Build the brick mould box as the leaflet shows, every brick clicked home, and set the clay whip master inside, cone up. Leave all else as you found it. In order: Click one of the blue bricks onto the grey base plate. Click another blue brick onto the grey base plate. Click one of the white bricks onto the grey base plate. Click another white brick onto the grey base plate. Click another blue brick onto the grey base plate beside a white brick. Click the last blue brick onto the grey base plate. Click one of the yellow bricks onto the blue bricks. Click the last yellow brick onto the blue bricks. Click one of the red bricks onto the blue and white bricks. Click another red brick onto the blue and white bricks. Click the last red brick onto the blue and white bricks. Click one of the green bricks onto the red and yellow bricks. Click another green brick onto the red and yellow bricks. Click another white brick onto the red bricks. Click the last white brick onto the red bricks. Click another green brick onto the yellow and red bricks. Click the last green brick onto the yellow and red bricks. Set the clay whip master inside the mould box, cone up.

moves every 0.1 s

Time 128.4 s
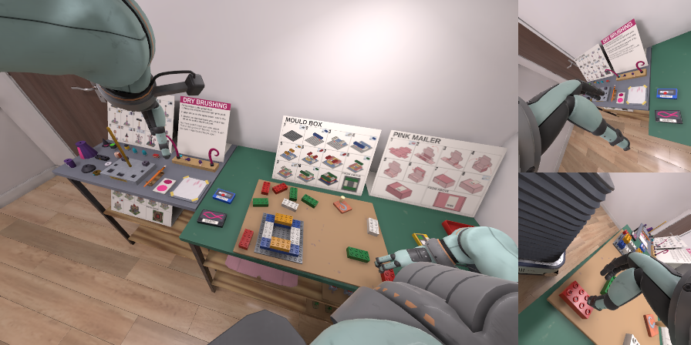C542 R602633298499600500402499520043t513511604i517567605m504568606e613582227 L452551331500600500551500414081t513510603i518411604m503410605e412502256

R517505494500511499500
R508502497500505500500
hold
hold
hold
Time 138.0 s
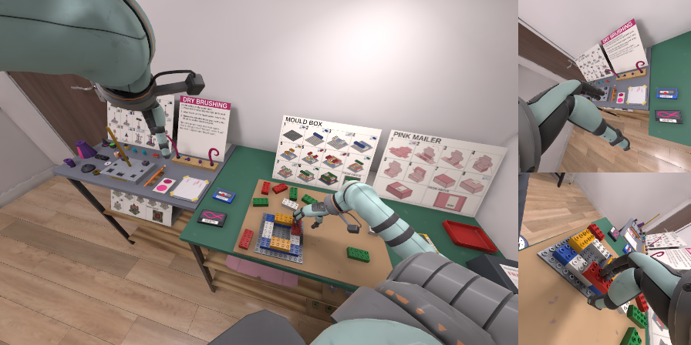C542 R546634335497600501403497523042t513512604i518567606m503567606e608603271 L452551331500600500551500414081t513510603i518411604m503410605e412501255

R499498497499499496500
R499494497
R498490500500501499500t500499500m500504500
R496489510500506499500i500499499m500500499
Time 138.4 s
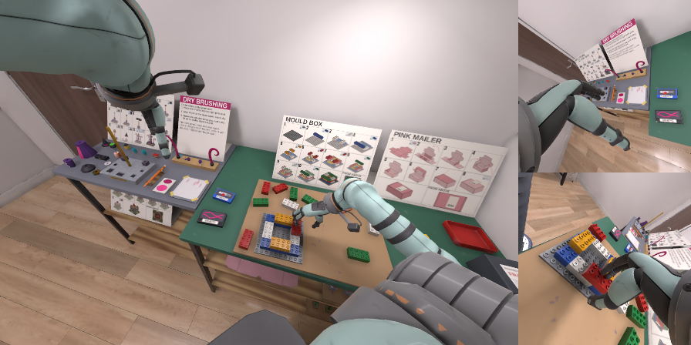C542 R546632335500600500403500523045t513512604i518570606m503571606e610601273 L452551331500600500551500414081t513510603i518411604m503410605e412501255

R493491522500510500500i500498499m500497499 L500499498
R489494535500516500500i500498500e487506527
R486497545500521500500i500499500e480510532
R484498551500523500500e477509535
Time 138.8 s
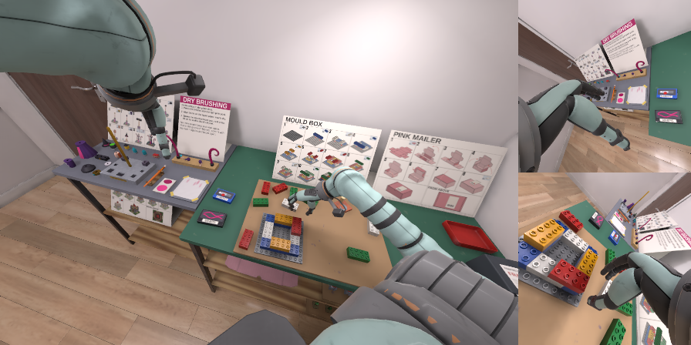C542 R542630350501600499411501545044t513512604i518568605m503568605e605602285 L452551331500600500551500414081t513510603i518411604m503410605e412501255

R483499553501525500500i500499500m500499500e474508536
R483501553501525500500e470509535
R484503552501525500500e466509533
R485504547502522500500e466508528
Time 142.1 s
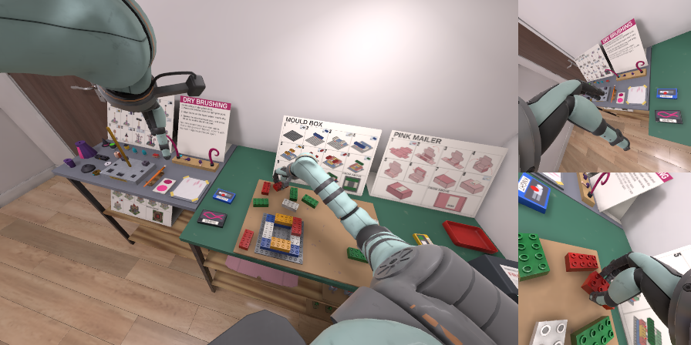C542 R528637385500600500449500586027t513518605i518558605m503558605e582609307 L452552331500600500551500414081t513510603i518411604m503410605e413501255

R494478478500489500500
R491477467500484500500e513496494
R488479458500479501500
R487486452500476501500
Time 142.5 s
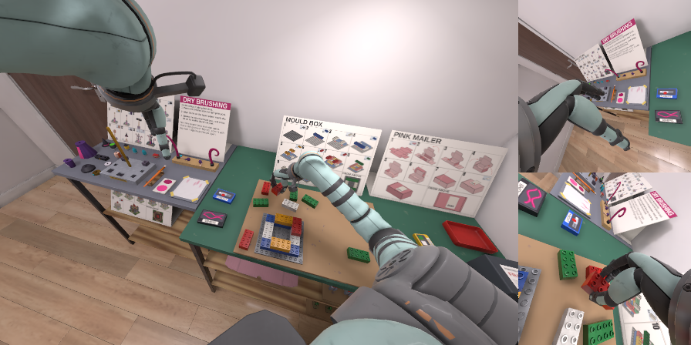C542 R524629370500600501428499570027t513518605i518558605m503558605e588607304 L452552331500600500551500414081t513510603i518411604m503410605e413501255

R486494450499475500500
R486498450499475500500e510500488
R486499451499475500500e508502489
R488499455499478500500
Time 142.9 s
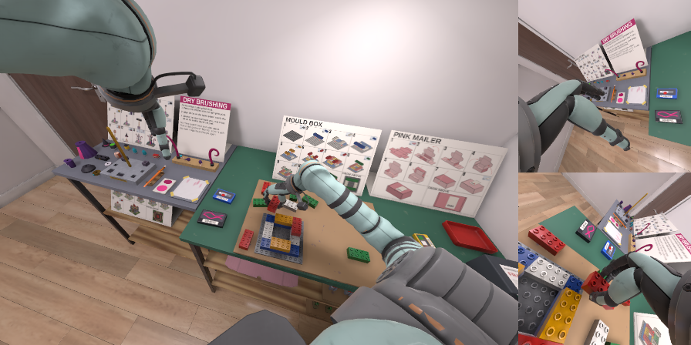C542 R518628349500600501408500539027t513518605i518558605m503558605e593606299 L452552331500600500551500414081t513510603i518411604m503410605e413501255

R490499462499482500500
R492500473499486500500
R495502483499491500500
R498503491
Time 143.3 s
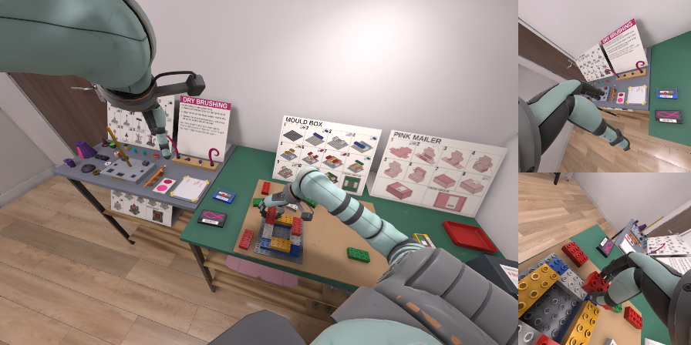C542 R515629339500600500403500523027t513518605i518558605m503558605e595606297 L452552331500600500551500414081t513510603i518411604m503410605e413501255

R499503496500499501500
R499502499
R499501499
hold
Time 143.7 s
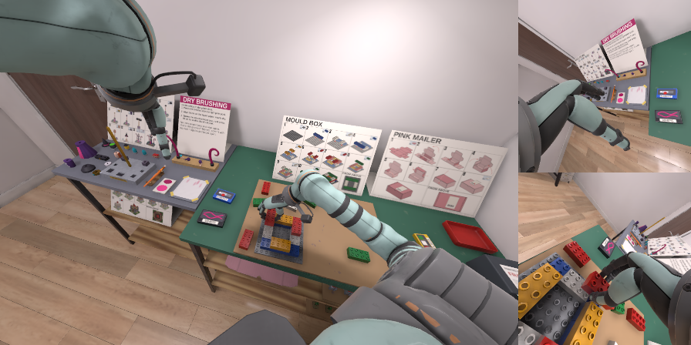C542 R515631339499600500403499522027t513518605i518558605m503558605e595607295 L452552331500600500551500414081t513510603i518411604m503410605e413501255

hold
hold
R499504500
R499509500500500499500
R500509499
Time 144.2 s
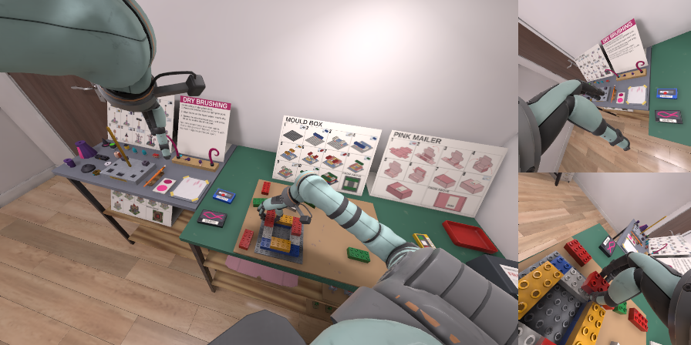C542 R515633339500600500403500523027t513518605i518558605m503558605e594608295 L452552331500600500551500414081t513510603i518411604m503410605e413501255

R501507499e496507494
R501505499
R500504499
R500502498
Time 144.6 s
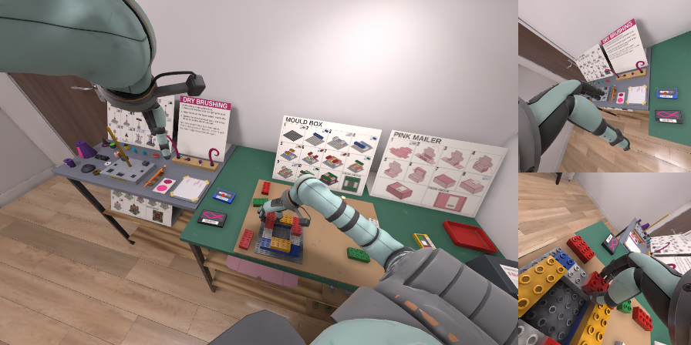C542 R515636340500600500403500522027t513518605i518558605m503558605e593610293 L452552331500600500551500414081t513510603i518411604m503410605e413501255

R500501498
hold
R500500499
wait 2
R500501499
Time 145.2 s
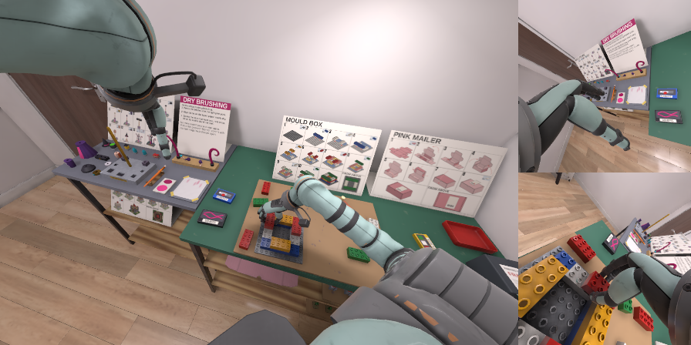C542 R515637340500600500403500523027t513518605i518558605m503558605e593610293 L452552331500600500551500414081t513510603i518411604m503410605e413501255

R500502499t500509498i499495499m500497499
R500501499t500503500i500498500m500499500
R500500499t500499500i500501500m500501500
R500498499t500499500i500501500m500501500
R500496499t500498500i500502500m500502500
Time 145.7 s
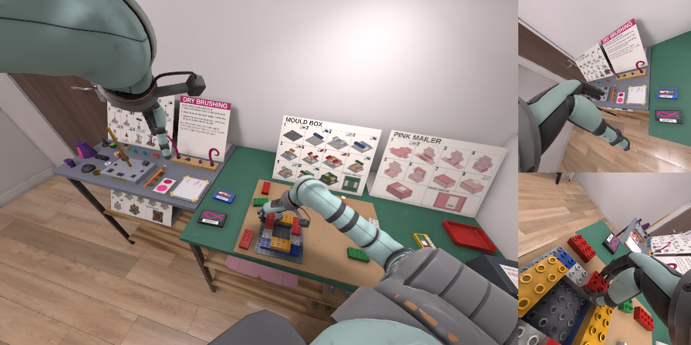C542 R515637339500600500403500522030t513516605i518559605m503560605e593610293 L452552331500600500551500414081t513510603i518411604m503410605e413501255

R500490499t500498500i500502500m500503500
R498484499t500495500i500506500m500506500
R489487506t500496500m500506500
R481494512
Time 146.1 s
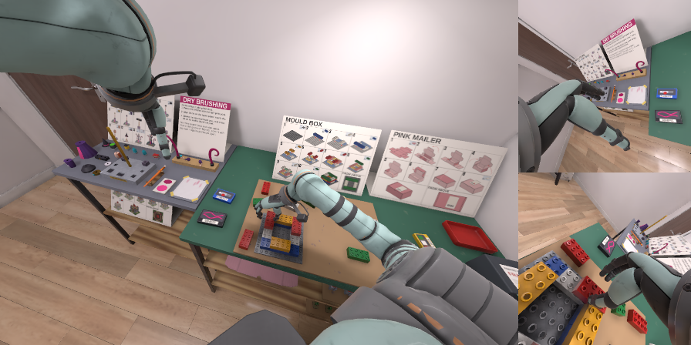C542 R512632342500600500403500522040t513512605i518565605m503565606e592608297 L452551331500600500551500414081t513510603i518411604m503410605e413501255

R486498509t500499500i500502500
R495500502
R500501499
R500503498t500501500
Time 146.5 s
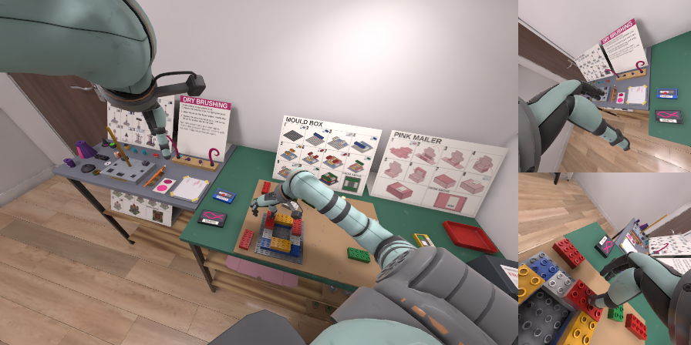C542 R510633343500600500403500522041t513513605i518566605m503566606e590609300 L452552331500600500551500414081t513510603i518411604m503410605e413501255

R500507498e495507494
R500510499
R500514499
R501516500
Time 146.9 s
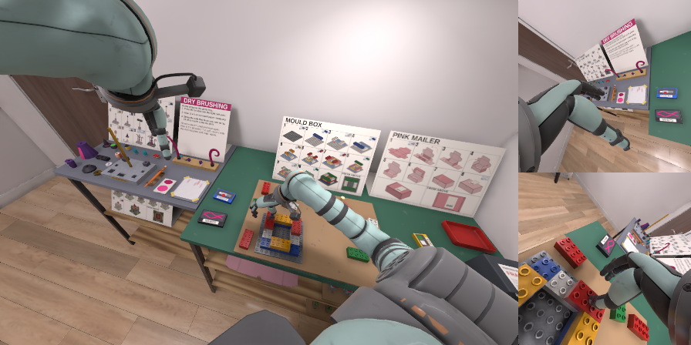C542 R509635344501600500403501523041t511512604i518566605m503566606e588610300 L452552331500600500551500414081t513510603i518411604m503410605e413502257

R501516500t501500500
R500500502500500500500
R501500502t502500501
hold
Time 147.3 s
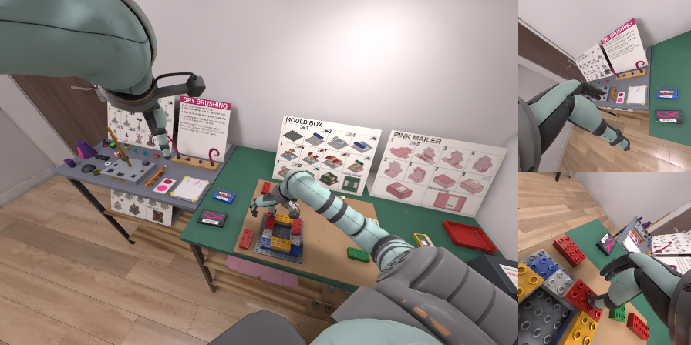C542 R509635344503600500403503523041t514513604i518566605m503566606e588609300 L452552331500600500551500414081t513510603i518411604m503410605e413502255

hold
hold
R500500498
hold
